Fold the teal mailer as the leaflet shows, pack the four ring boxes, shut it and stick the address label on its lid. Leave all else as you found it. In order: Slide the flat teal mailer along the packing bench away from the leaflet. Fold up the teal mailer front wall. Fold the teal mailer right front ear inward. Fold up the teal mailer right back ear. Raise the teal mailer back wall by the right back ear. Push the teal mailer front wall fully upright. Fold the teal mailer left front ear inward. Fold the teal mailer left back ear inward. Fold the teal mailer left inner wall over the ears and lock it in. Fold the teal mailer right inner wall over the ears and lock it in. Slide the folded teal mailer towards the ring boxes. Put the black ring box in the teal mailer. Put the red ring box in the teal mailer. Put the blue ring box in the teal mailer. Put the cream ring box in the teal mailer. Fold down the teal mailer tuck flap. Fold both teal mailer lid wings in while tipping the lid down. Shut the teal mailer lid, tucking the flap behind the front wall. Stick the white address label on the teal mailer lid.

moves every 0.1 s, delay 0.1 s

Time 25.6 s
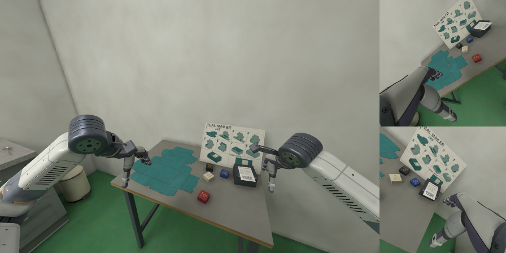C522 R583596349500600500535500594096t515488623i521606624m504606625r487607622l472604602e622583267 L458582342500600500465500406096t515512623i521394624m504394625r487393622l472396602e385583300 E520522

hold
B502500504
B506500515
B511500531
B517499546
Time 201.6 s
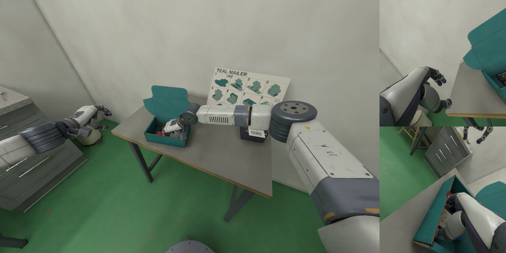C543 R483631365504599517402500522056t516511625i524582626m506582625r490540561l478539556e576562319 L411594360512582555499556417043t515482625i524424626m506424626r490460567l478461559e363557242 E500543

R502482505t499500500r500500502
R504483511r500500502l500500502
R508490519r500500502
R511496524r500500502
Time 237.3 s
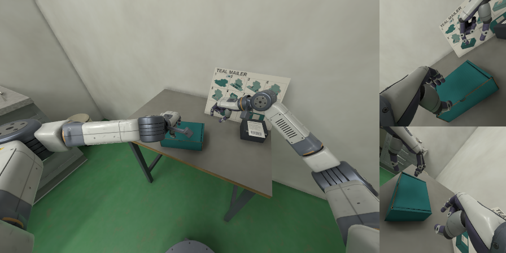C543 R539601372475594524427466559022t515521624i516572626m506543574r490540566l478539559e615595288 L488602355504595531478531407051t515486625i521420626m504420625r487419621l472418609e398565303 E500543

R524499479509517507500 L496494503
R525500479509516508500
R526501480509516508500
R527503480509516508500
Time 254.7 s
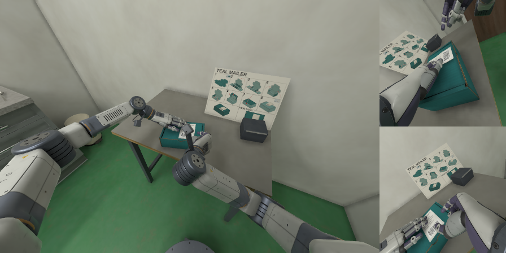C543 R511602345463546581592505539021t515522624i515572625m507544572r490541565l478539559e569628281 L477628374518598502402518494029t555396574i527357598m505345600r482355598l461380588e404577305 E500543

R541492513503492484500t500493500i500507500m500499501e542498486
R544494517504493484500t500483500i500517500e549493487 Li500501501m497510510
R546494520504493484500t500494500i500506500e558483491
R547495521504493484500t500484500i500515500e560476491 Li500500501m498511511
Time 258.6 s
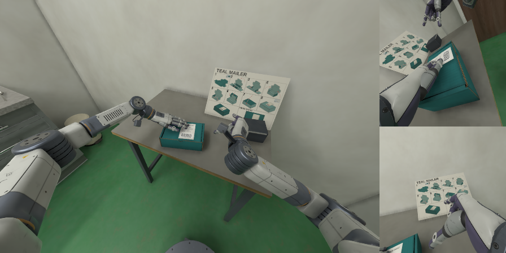C543 R544596356470553579575462554071t515488623i515604624m507543574r490540566l478539559e609615273 L477628374518598502402518494029t555396574i527357597m504346601r482355597l461379588e404577306 E500543

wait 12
Ll500501501
Ll499498497
hold
hold
L502509496499495504500
L508510490499488502500
R500501501 L514511484499482501500m498515513l500498497
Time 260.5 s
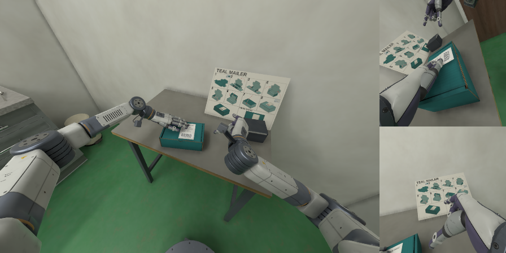C543 R544596356470553579575462554071t515488623i515604624m507543574r490540566l478539559e609615273 L478628373519598503402519491029t555396574i527357597m505347602r483356597l460379588e403577305 E500543

L518512482499480500500
L519512480499480500500e484489491
L518513478499481501500m500511510
L515512475498482501500
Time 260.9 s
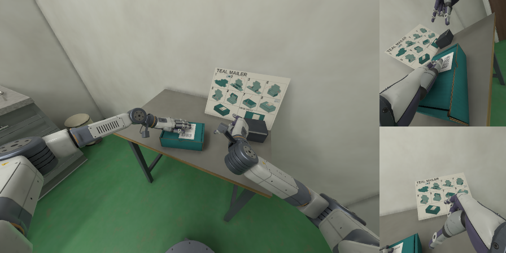C543 R545596356470553579575462554071t515488623i515604624m507543574r490540566l478539559e609615273 L484628367523597510409525466027t555396574i527357597m501350605r483356597l461380588e395576299 E500543

L512511471498484502500m503510509
L510510468497485502500m504510510e491494493
L509509465498485502500m505511511e493518487
L507509465498484502500m506511511e493533482
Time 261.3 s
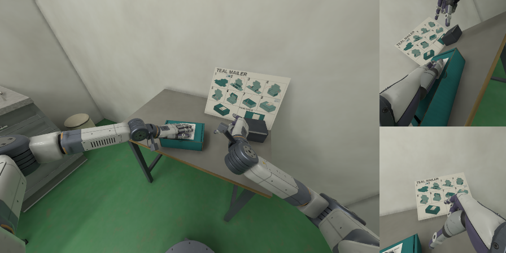C543 R544596356470553579575462554071t515488623i515604624m507543574r490540566l478539559e609615273 L488630356523596516420528447029t555396574i527356596m497348602r483356597l461380588e389571295 E500543

L506508465499484502500m507511512e496534483
L505508465498484502500m507512512r500499500
L505507465498485501500m508513513
L502506469498486501500m508513512r500500501
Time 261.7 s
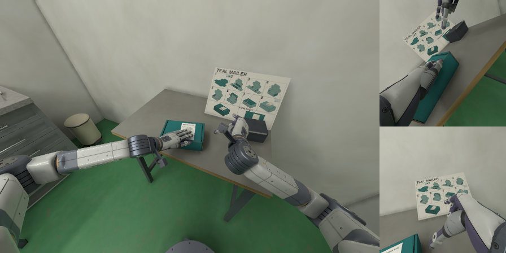C543 R544596356470553579575462554071t515488623i515604624m507543574r490540566l478539559e609615273 L491631344520596521434529431029t555396574i527356596m502346601r482354596l461380588e387583288 E500543

L492505480499489501500r500501501
L484505495
L484505514498501502500m502512511
L489506529497506502500m500511510
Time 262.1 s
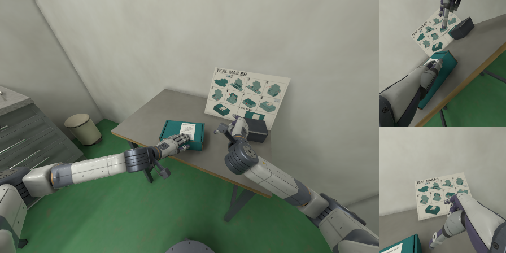C543 R544596356470553579575462554071t515488623i515604624m507543574r490540566l478539559e609615273 L488631338518595524442531425028t555396574i527357597m513348603r482355598l461380588e385589283 E500543

L493506538497508502500m496510510
L495506541496509502500m494510510
L496506540496510503500m493510510e510474524
L495505539496510503500m492509510e512470526
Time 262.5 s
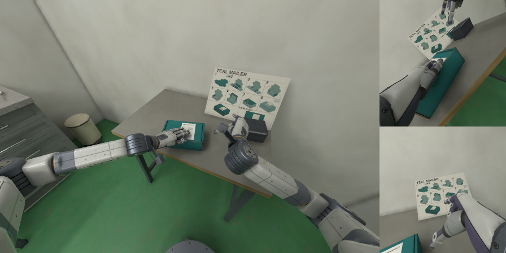C543 R544596356470553579575462554071t515488623i515604624m507543574r490540566l478539559e609615274 L486630351521595522433531433028t555396574i527357597m514348603r482355598l461379588e385584287 E500543

L493503536496510504500m491509510
L490497532496509504500m491509510
L484485524496507504500m491510510
L481477515496505503500m491509509
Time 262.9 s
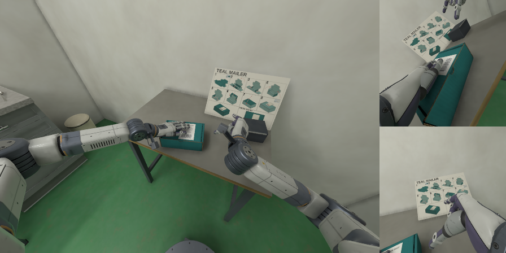C543 R544596356470553579575462554071t515488623i515604624m507543574r490540566l478539559e609615273 L484629363522596518423529443028t555396574i527357597m509349605r482355597l461379588e389573295 E500543

L482476508497504502500m491506505
L488480504498503501500m497497497
L493489502m502493493
Lm504492492
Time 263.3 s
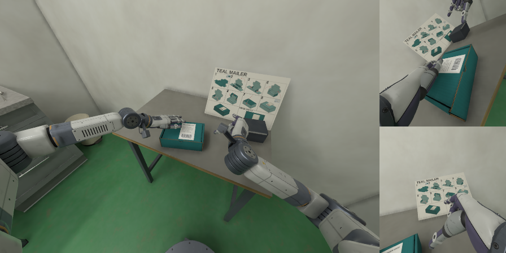C543 R544596356470553579575462554071t515488623i515604624m507543574r490540566l478539559e609615273 L478621366521597514420525446025t555396574i527357597m500355610r482355597l461379588e387567294 E500543

Lm504494493
Ll500501501
Lm501498498l500498497
hold
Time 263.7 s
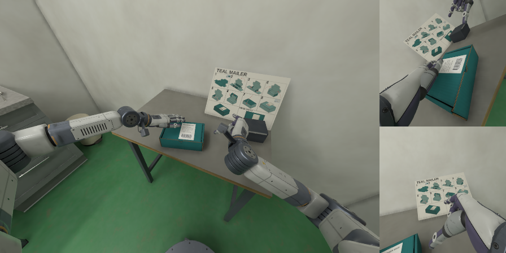C543 R544596356470553579575462554071t515488623i515604624m507543574r490540566l478539559e609615273 L478621366521597514420525446029t555396574i527357597m504347602r482355597l461380589e387566294 E500543

L497499499
L488495497500500501500
L477490495500501501500
L465484492499501501500l499498497
L458481490499502501500
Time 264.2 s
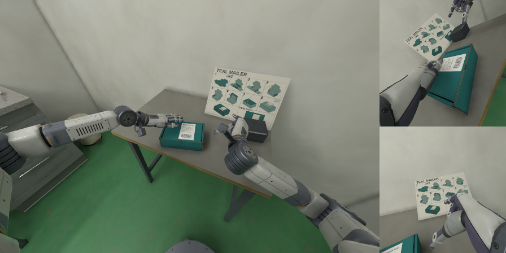C543 R544596356470553579575462554071t515488623i515604624m507543574r490540566l478539559e609615273 L474619365520597514419524446029t555396574i527357597m504346602r482355597l461379588e385565291 E500543

L455480489499502502500
L458481490e482491475
L465485492499501501500
L475489494
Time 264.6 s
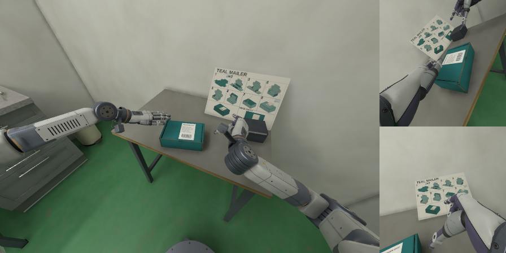C543 R545596356470553579575462554071t515488623i515604624m507543574r490540566l478539559e609615273 L457611361518598512418522448029t555396574i527357597m504346602r482355597l461380588e377563281 E500543

L487495497
L496498499
hold
hold
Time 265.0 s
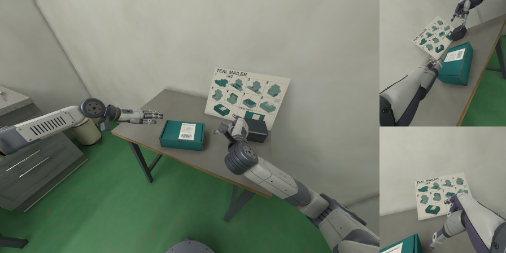C543 R545596356470553579575462554071t515488623i515604624m507543574r490540566l478539559e609615273 L451609360518598512417521448029t555396574i527357597m504346602r482355597l461380588e374562277 E500543

hold
hold
hold
hold
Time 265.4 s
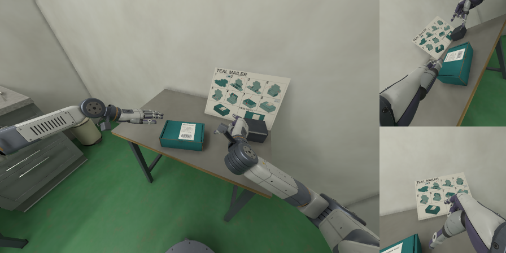C543 R544596356470553579575462554071t515488623i515604624m507543574r490540566l478539559e609615273 L451609360518598512417521448029t555396574i527357597m504346602r482355597l461380588e374562277 E500543

hold
hold
hold
hold
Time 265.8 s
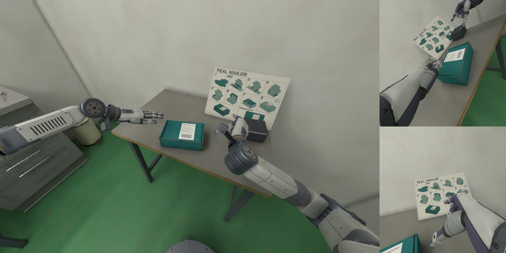C543 R544596356470553579575462554071t515488623i515604624m507543574r490540566l478539559e609615273 L451609360518598512417521448029t555396574i527357597m504346602r482355597l461379588e374562277 E500543

hold
hold
hold
hold
hold
hold
hold
hold
hold
hold
hold
Ll500501501
Ll500498497
hold
hold
hold
hold
hold
Ll499498497
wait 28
Ll500501501
Ll500498497
hold
hold
hold
hold
hold
hold
hold
Ll499498497
done
